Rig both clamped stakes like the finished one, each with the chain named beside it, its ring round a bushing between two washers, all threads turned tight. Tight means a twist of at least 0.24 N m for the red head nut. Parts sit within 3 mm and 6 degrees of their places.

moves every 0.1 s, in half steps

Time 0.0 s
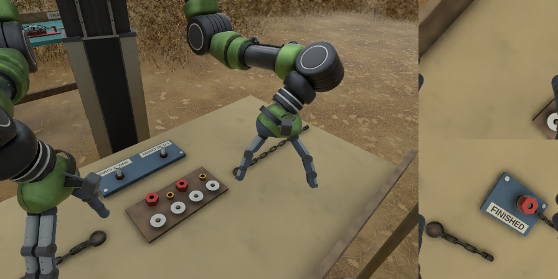C537 R453596303518596476483479404126t500425646i512574647m488574647e399543376 L541596341500589454402510518126t500575645i512426647m488426647e504547433

R499498501 L499498501
B499497506
B497491520
R497498503 B495482538
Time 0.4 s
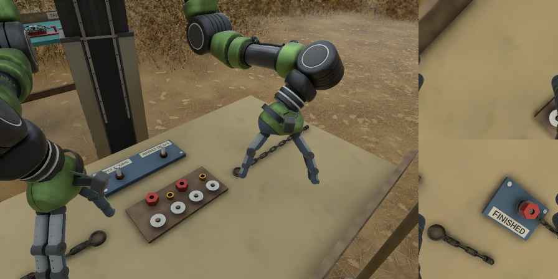C537 R457596304518596477487479403126t500425646i512574647m488574647e400543376 L543596346502589454401509514126t500575645i512426647m488426647e504547434

B493474553
B492469561
B492469562
B492473556
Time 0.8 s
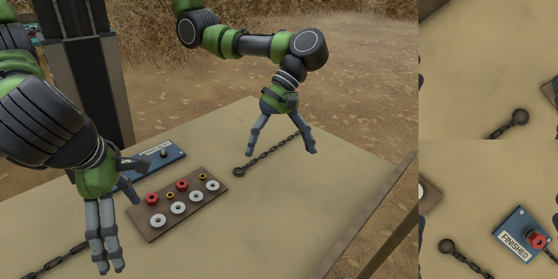C537 R471596312522596481504479402126t500425646i512574647m488574647e403543372 L549595367510589455401510497126t500575645i512426647m488426647e496547447

B494480543
B497489525
hold
hold
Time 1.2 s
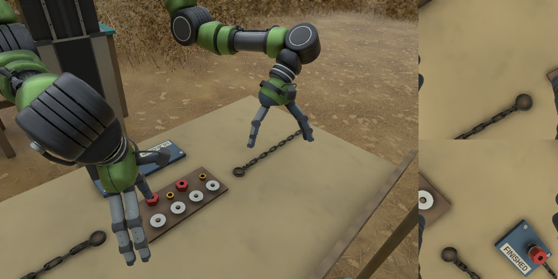C537 R476596314523596482510480403126t500425646i512574647m488574647e406543370 L551596375513589456401510490126t500575645i512426647m488426647e492547453

hold
hold
hold
hold
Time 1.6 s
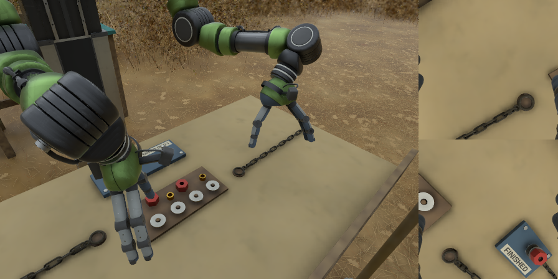C537 R477596315523596482510479403126t500425646i512574647m488574647e406543371 L551596375513589455401509491126t500575645i512426647m488426647e492547453

hold
hold
hold
hold
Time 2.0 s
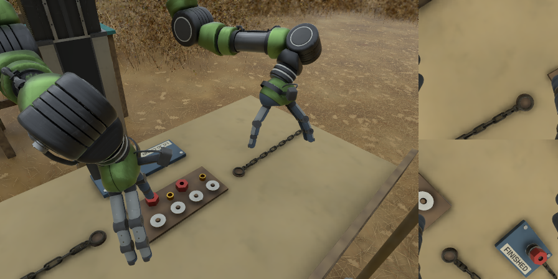C537 R477596315523596482510479403126t500425646i512574647m488574647e406543371 L551596375513589456401510491126t500575645i512426647m488426647e492547453

hold
hold
hold
hold
hold
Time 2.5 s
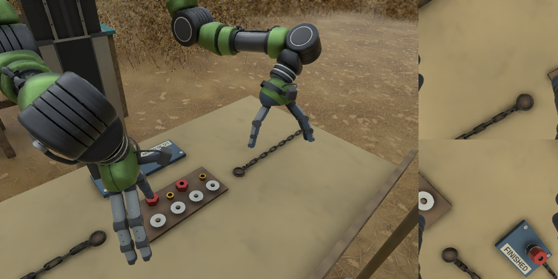C537 R477596315523596482510479403126t500425646i512574647m488574647e406543371 L551596375513589456401510491126t500575645i512426647m488426647e492547453

hold
hold
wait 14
R500504503497512489500t500508500i500492500m500492500 L487502493494488497500t500491500i500509500m500509500
R500508506496522479500t500512500i500488500m500488500 L476506488490478496500t500488500i500512500m500512500
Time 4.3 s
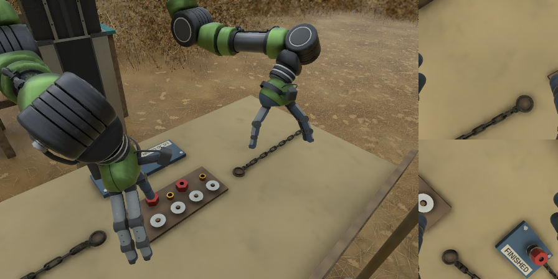C537 R477596315525595481506479403123t500429646i512569647m488569647e405544371 L551596374515588455401510487122t500570646i512431647m488431647e491548453

R500512508495532470500t500511500i500489500m500489500 L463510483484468496500t500489500i500511500m500511500
R499508510495534468500t500510499i500490499m500490499 L457508483480466497500t500489500i500511500m500511500
R499506513498536467500t500511500i500489500m500489500 L455506483479464499500t500489500i500511500m500511500
R499504516500536469500t500511500i500489500m500489500 L455506483479464502500t500489500i500511500m500511500
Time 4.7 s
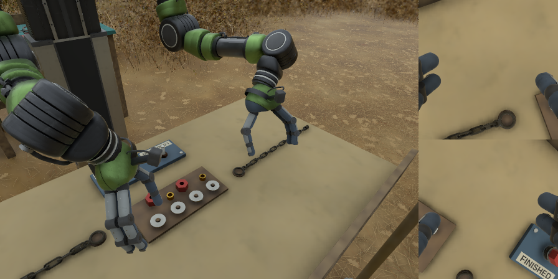C537 R477598316537589473483478404094t500444646i512555647m488555647e397550378 L544597371525583450406509467094t500556646i512445647m488445647e481554459

R500502517503536469500t500512500i500488500m500488500 L455506483479464504500t500489500i500511500m500511500
R499504518504536467500t500511498i500489497m500489497 L453508485479466507500t500489498i500511497m500511497
R499504518507536467500t500511493i500489492m500489492 L453508485479466510500t500489494i500511493m500511493
R497506520508538469500t500512487i500487486m500487486 L453508488479466513500t500488488i500512487m500512487
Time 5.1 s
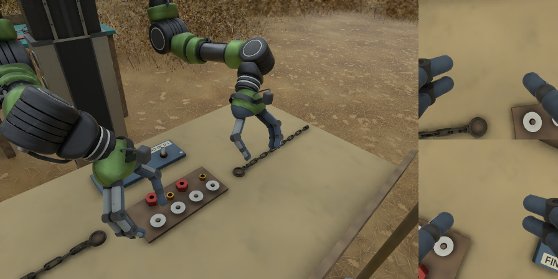C537 R478598318545583467463484409069t500456644i512542644m488542644e389556386 L538599368532579447413502450069t500544644i512458644m488458644e471558465

R497506520511538472500t500512486i500489487m500489487 L453508488480466514500t500488486i500512487m500512487
R497508520514538474500t500503499i500499500m500499500 L456508488485466516500t500498499i500501500m500501500
R496508518514538477500t500501497i500499497m500499497 L457508489489466517500t500495498i500503499m500503499
R496508518515540479500t500501499i500499499m500499499 L462506490492466520500t500499499i500499500m500499500
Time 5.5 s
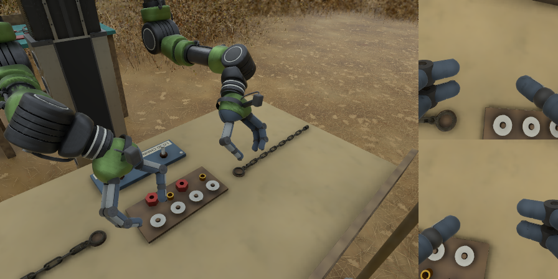C537 R478600321549578462439499420051t500465634i512533634m488533634e383559393 L530600366536577447427488433050t500534635i512467636m488467636e464560470

R495506517517540483500t500508496i500494496m500494496 L460504492495466523500t500495496i500504496m500504496
R495504517518542484500t500502496i500499497m500499497 L463500492497466523500t500492496i500506497m500506497
R493502516520542488500t500501499i500500499m500500499 L460502492502468524500t500490496i500508497m500508497
R496502516523542491500t500506496i500495497m500495497 L460504492504470524500t500504500i500498500m500498500
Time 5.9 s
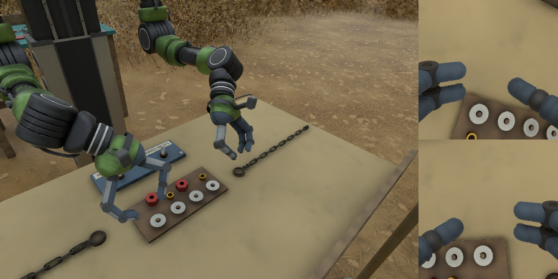C537 R477601324546579459422513438045t500469630i512531631m488531631e379560399 L524601364535581453444478420035t500525630i512473632m488473632e460561472

R496502516524540496500t500500499i500500499m500500499 L463506492507470527500t500503499i500499498m500499498
R497504517525538497500 L465510490510472527500t500506499i500497498m500497498
R497506517527538498500 L465516490512472528500i500499498m500499498
R497508517528538503500i500501501m500501501 L465522490514474528500
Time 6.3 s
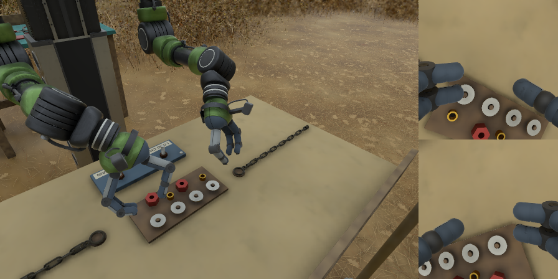C537 R476602326538584462411522460044t500469629i512530630m488530630e377561401 L518604363528589464462476411044t500532630i512470630m488470630e460561471

R499514518530536504500 L463526492517476528500
R500518520531536508500 L465530493519476527500
R499524521533534510500 L466532495520476525500
R500528523533534512500 L466534495521476527500
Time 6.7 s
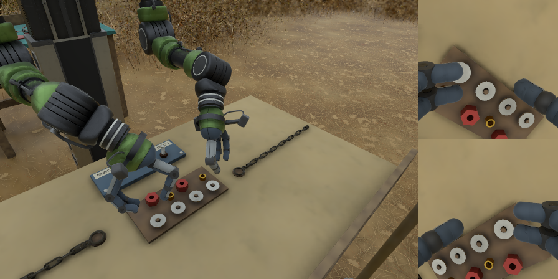C537 R476606330527592471404523483044t500469629i512530631m488530631e379560401 L512609362518596477478481404045t500532629i512470630m488470630e461560467

R499532521531534514500 L467536496523476525500
R499534521530534515500 L467534496523476525500
R499536521530532515500 L466536497523474522500
R497536523528532517500 L465536499523474520500
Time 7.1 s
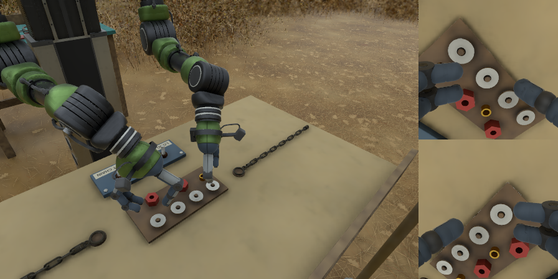C537 R476612333514598484401515506044t500469629i512530631m488530631e383560399 L506616361506600492494492400045t500532629i512470630m488470630e463558461

R499536521528534517500 L459546496519480515500
R497538523527534518500 L456552493513486510500
R497546523523530517500 L459552493507492507500
R496554524516522513500 L467544493
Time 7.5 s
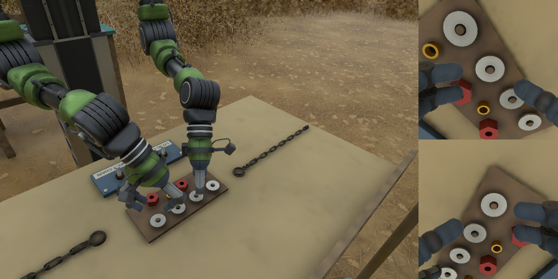C537 R475619337502600497403503525044t500469629i512530631m488530631e387558396 L499624360500600500503500400045t500532629i512470630m488470630e463557457

R496554524509512508500 L479526496
R496548521 L489512500
R497530514501502501500
hold
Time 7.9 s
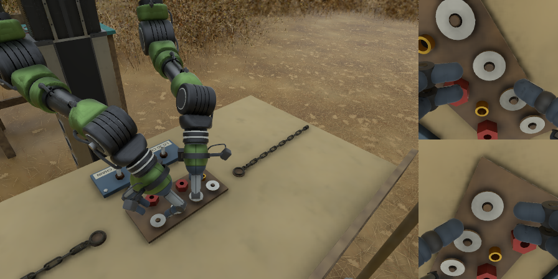C537 R475626340500600500404500529044t500469629i512530631m488530631e389558396 L497627360500600500503500400045t500532629i512470630m488470630e463557456

hold
R499500501
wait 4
R497496503 L497498503
hold
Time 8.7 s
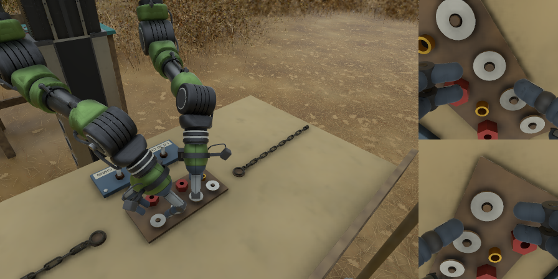C537 R475627340500600500404500529044t500469629i512530631m488530631e389558396 L498627360500600500503500400045t500532629i512470630m488470630e463557456

hold
hold
R500518503 L500518500
R501538501 L500536500
R501544501 L500542500
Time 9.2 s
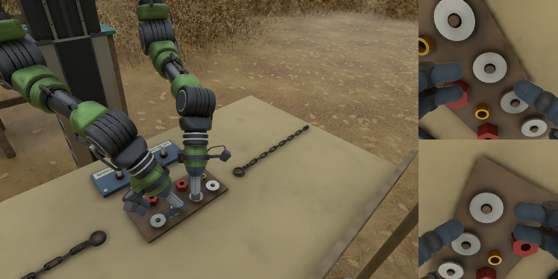C537 R475629340500600500404500529044t500469629i512530631m488530631e389558396 L497629360500600500503500400045t500532629i512470630m488470630e463557456

R501534501t500504501i500496500m500496500 L500534500t500496500i500504500m500504500
R500520503i500495500m500495500 L500522500t500495500i500505500m500505500
R499510501t500505500i500495500m500495500 L499512501t500495500i500505500m500505500
R499504501t500505500i500495500m500495500 Lt500495500i500505500m500505500
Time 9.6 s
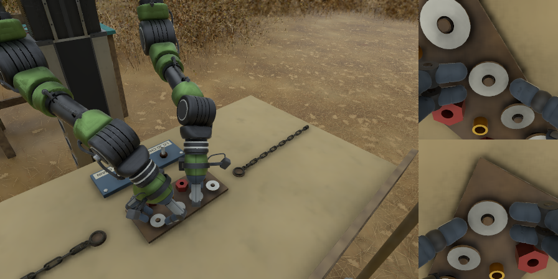C537 R475634340500600500404500529036t500473630i512526631m488526631e390558395 L498634360500600500503500400037t500528629i512474630m488474630e464557454

Rt500506500i500495500m500495500 Lt500495500i500505500m500505500
Rt500505500i500495500m500495500 Lt500495500i500505500m500505500
Rt500505500i500495500m500495500 Lt500495500i500505500m500505500
Rt500501500i500499500m500495500 Lt500495500i500505500m500505500
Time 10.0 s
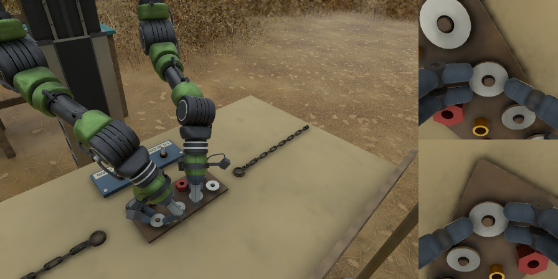C537 R475634340500600500404500529026t500478630i512521631m488521631e390557395 L497634360500600500503500400026t500522629i512479631m488479630e464557454

Rt500503499i500498499m500498499 Lt500495500i500499500m500500501
Rt500504497i500497498m500498498 Lt500498499i500501499m500501499
Rt500506497i500496498m500496498 Lt500495497i500505498m500505498
Rt500506497i500495498 Lt500491495i500508497m500508496
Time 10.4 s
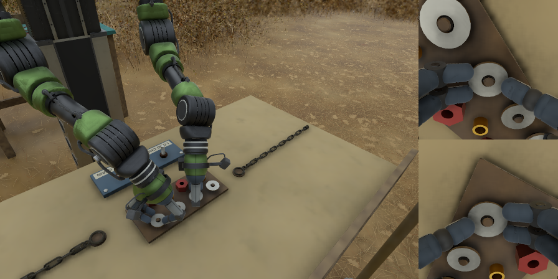C537 R475634340500600500404500529024t500479629i512521631m488521631e390557395 L497634360500600500503500400024t500520630i512479631m488479631e464557454

Rt500507497m500495498 L500498503t500490494i500509496m500509496
R499490501i500494498m500494498 L500490503
R497480503t500508497 L499480504
R492464509t500508496i500493497m500493497 L493462510
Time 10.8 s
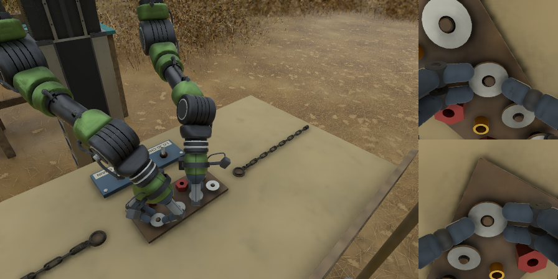C537 R475633340500600500404500529024t500479629i512521631m488521631e390558395 L498633360500600500503500400024t500521629i512479631m488479631e463557455

R483454520500496500500t500509496 L485452524499500499500
R469456534500484497500 L468454547
R455464551500470497500t500510495i500492497m500492497 L453462571497498500500
R443474564500460497500 L440470590497496500500
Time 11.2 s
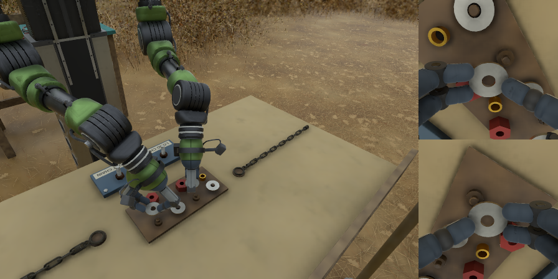C537 R471626345501600500402501522024t500479629i512521631m488521631e384560399 L494626366500600499503499400024t500521629i512479631m488479631e459559464

R436476571500456497500t500511494i500491496m500491496 L433474600496496499500
R431478576500454497500 L432476604494496500500
R430478577501454496500 L433478605496496501500
R434482573501454496500 L433482602
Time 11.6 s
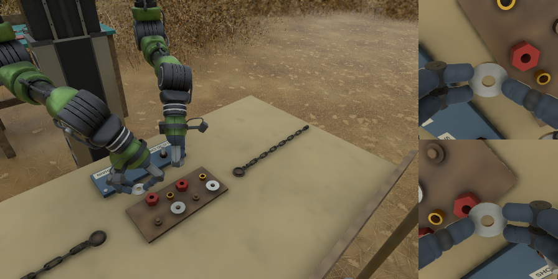C537 R460623357503600500400503496024t500479629i512521631m488521631e372562408 L483622383500600496506496400024t500521629i512479631m488479631e451562483

R438486568501458496500 L434490598499498501500
R438490568500466497500 L441498588500498500500
R436494571500478500500 L450504574
R437498570500488500500 L465512553
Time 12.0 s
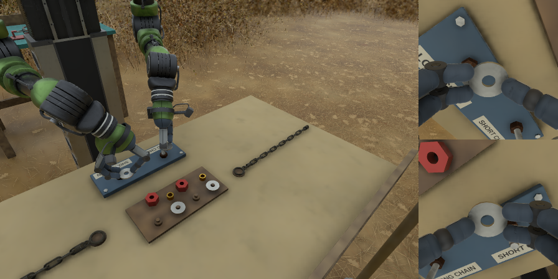C537 R450621368505600501403505475024t500479629i512521631m488521631e361562416 L473621398500600495507495400024t500521629i512479631m488479631e446560500

R443504561 L478518534
R459512544
R473518527 L496508507
R487516513
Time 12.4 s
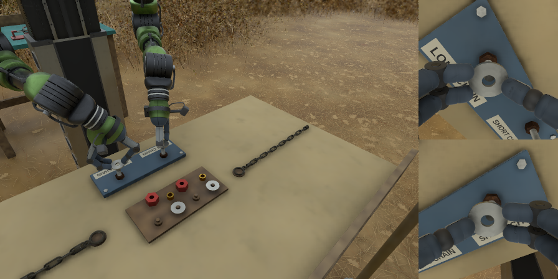C537 R442622377505600501404505473024t500479629i512521631m488521631e353560422 L470623402500600496507496400024t500521629i512479631m488479631e445559504

R494510506501500501500
hold
hold
hold
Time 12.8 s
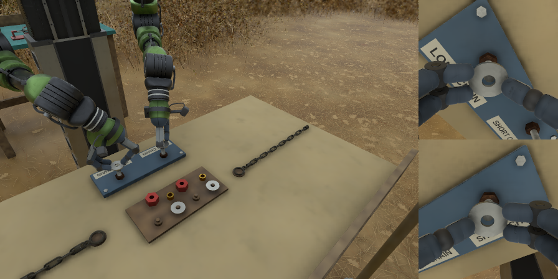C537 R441624377504600501404504473024t500479629i512521631m488521631e352560422 L470623402500600496507496400024t500521629i512479631m488479631e445559505

L499500499
R500500500
R501502499 L500504497
R500504500 L499506499
R500508500 L500510500
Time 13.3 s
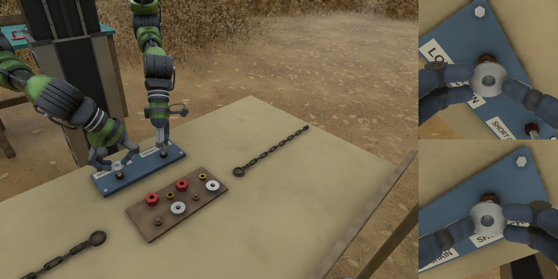C537 R442624377504600501404504473024t500479629i512521631m488521631e353560422 L470624402500600496507496400024t500521629i512479631m488479631e445559504

R499510501 L499510501
R499508501 L499508501
R499504501
hold
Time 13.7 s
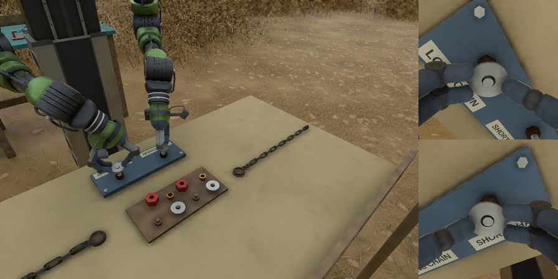C537 R442625377504600501404504473024t500479629i512521631m488521631e353560422 L470626402500600496507496400024t500521629i512479631m488479631e445559504

hold
hold
R499512501 L499510501
R499522501 L499522501
R499532501 L499532501
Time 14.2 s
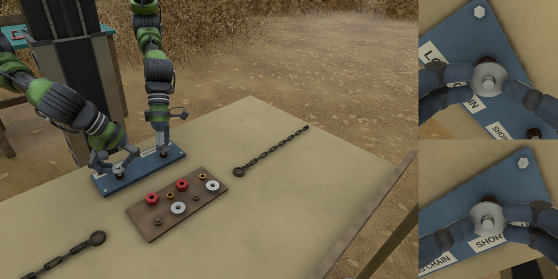C537 R442627377504600501404504473024t500479629i512521631m488521631e353560422 L470627402500600496507496400024t500521629i512479631m488479631e445559504

R499532501t500508496i500493497m500493497 L499534501t500492496i500507497m500507496
R499526501t500503499i500497499m500498499 L499526501t500497499i500502499m500503499
R499516501t500499500i500501500m500501500 L500516500t500501500i500499500m500499500
R499508501t500498500i500502500m500502500 Lt500502500i500498500m500498500
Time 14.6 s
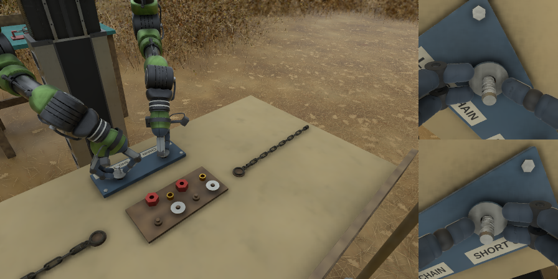C537 R441632377504600501404504473024t500479629i512521631m488521631e353560421 L470632402500600496507496400024t500521629i512479631m488479631e446560503

Rt500496500i500504500m500504500 Lt500504500i500496500m500496500
Rt500493500i500506500m500506500 Lt500505500i500495500m500495500
R500496500 L499498501t500506500i500495500m500495500
R500486500 L499488501t500504500i500497500
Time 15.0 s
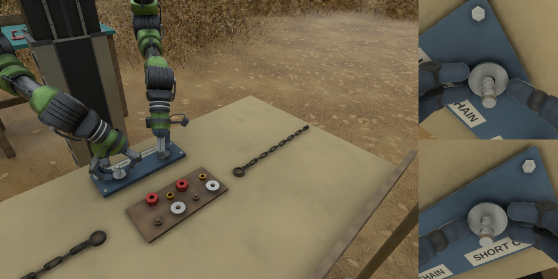C537 R441632377504600501404504473034t500474629i512525631m488525631e354560421 L470632402500600496507496400033t500525629i512475631m488475631e446560503

R500472500 L499472501
R499452501 L499450501
R500438500500498500500 L504436499t500499500i500501500m500501500
R511440497500488500500 L528444480500502500500t500497499i500503499m500503499
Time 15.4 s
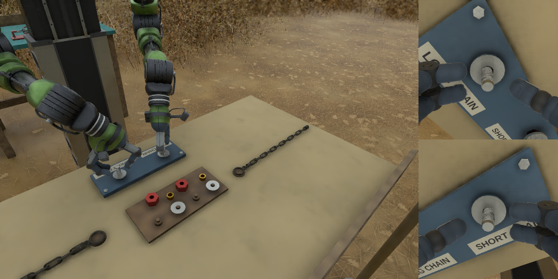C537 R442626377504600501404504473038t500472629i512527631m488527631e353560422 L470626401500600496507496400038t500528629i512473631m488473631e445559504

R524456490500476500500i500499500m500499500 L556464457503504500500t500497500i500503500m500503500
R538478484499464501500t500501500 L583486436t500497499i500503499m500503499
R549494478499458501500t500501500 L597502427506504500500t500498500i500502500m500503500
R552504478499454501500t500503499i500498499m500498499 L604512423506504500500t500497499i500502499m500502499
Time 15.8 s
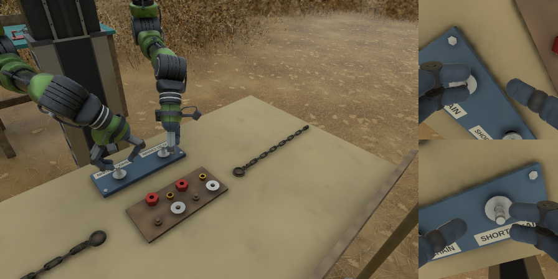C537 R447620375504600501410504457037t500472629i512526631m488526631e359561417 L481622393500600497505497400031t500524629i512476630m488476630e448561491

R552506478499454501500t500502500i500498500m500498500 L601516425504506499500t500499500i500502500m500502500
R551504480499452501500t500503499i500497499m500497499 L588524436t500498500i500502500m500502500
R551504480499452501500t500500501i500499500m500499500 L573532448501502499500t500501501i500499501m500500501
R552502481499452501500t500503499i500498499m500498499 L552536464t500497499i500502499m500502499
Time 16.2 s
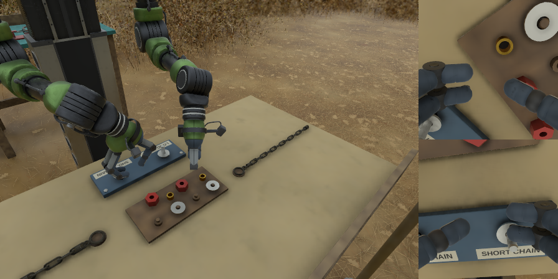C537 R456622371502600501425502434032t500475629i512524630m488524630e371562409 L497626381500600500503500400028t500523629i512478630m488478630e456561475

R551504480499454501500t500500501i500500501m500500501 L537534474t500500501i500500501m500500501
R551504480499454501500t500502499i500498499m500498499 L518522487
R551504480499454501500t500500501i500500501m500500501 Li500499501m500499501
R548504480500452500500i500499500m500499500 L500502500
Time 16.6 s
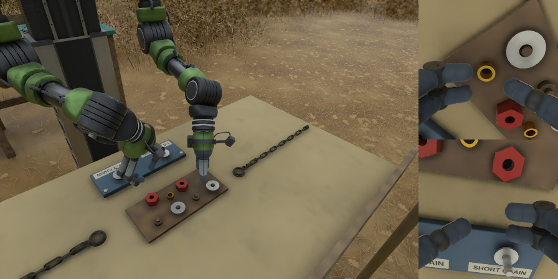C537 R463622368501600501442501418030t500476629i512523630m488523630e383560401 L502630378500600500503500400027t500523630i512478631m488478631e459561470

R545504483500452500500
R538506484499452501500t500503499i500498499m500498499
R535508487499456501500t500501500i500499500m500499500
R538516484499466501500
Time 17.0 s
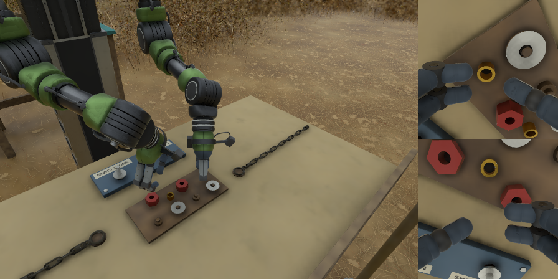C537 R472624364500600500470500405028t500477629i512522630m488522630e394556394 L502631378500600500503500400028t500523630i512478631m488478631e459561470

R546526481500478500500
R544532481
R537532486
R520522491
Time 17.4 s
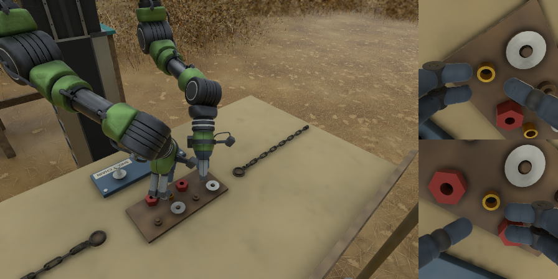C537 R479629361500600501480501402028t500477630i512522631m488522631e404551388 L502631378500600500503500400028t500523630i512478631m488478631e459561470

hold
R500502500499500499500
hold
hold
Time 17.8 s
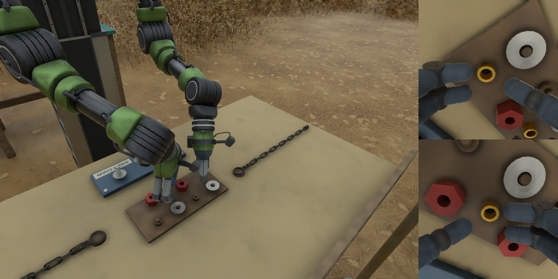C537 R480630360500600500480500402028t500477630i512522631m488522631e406550387 L502630378500600500503500400028t500523630i512478631m488478631e459561470

hold
R499510501
R499522501
R499528501
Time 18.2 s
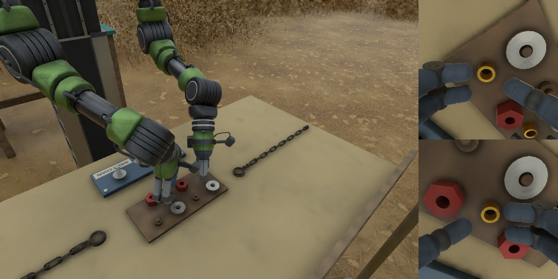C537 R480632361500600500480500402028t500477630i512522631m488522631e406550387 L502631378500600500503500400028t500523630i512478631m488478631e459561470

R499524501t500504500i500496500m500496500
R499516501t500505500i500495500m500495500
R499510501t500505500i500495500m500495500
Rt500505500i500495500m500495500
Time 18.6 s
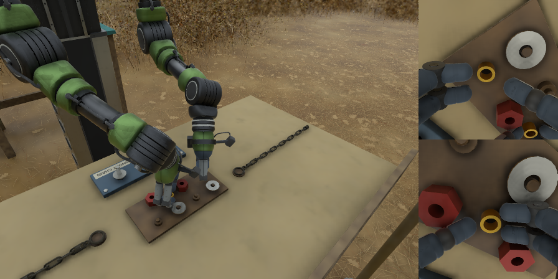C537 R480636361500600500480500402020t500481630i512518630m488518631e408549386 L502630378500600500503500400028t500523630i512478631m488478631e459561470

Rt500505500i500495500m500495500
Rt500505500i500495500m500495500
Rt500505500i500495500m500495500
Rt500502498i500499499m500499499
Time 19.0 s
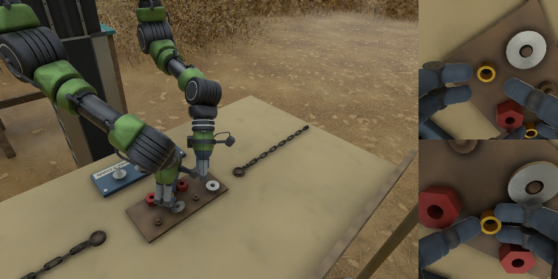C537 R480636361500600500480500402011t500486630i512514631m488514631e408549386 L502630378500600500503500400028t500523630i512478631m488478631e459561470

Rt500505496i500496498m500497498 L499500501
Rt500509494i500494496m500494496 L497510500
Rt500509494i500492496m500492496 L497522500
L497526500
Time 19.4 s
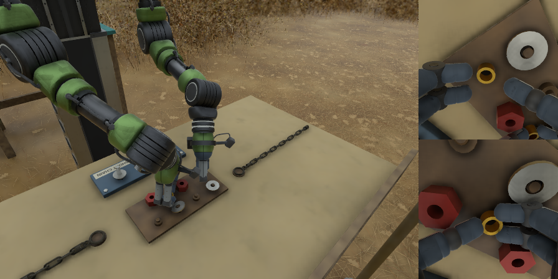C537 R480636361500600500480500402009t500488628i512514631m488514631e408549386 L502631378500600500503500400028t500523630i512478631m488478631e459561469

R499498501m500492496 L499526501t500495500i500505500m500505500
R499490501t500507497i500491495 L499518501
R496478501 L499512501t500495500i500505500m500506500
R492458503 Lt500495500i500506500m500506500
